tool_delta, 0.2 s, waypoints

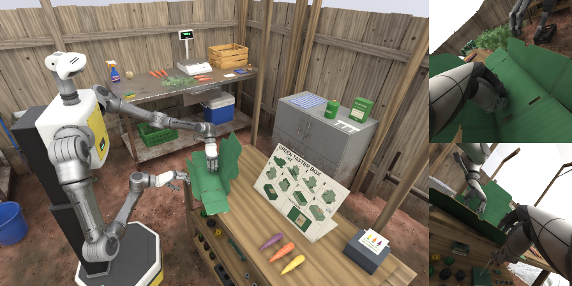R -168 901 917, 65 74 15, 72 -67 16, 57, tips 13 14 134, 25 88 135, 6 88 135, -12 88 131. L -24 929 1077, 3 99 -11, -18 11 98, 12, tips 16 -37 134, 24 -65 135, 7 -65 135, -12 -66 131. Base. Camera 1822, 0 57 82, 100 0 0

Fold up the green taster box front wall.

R506513505501501500501t500499500i500500500m500501500r500500500 L502500513501501500506t499506501i500500500m500500500r500500500 B500500500
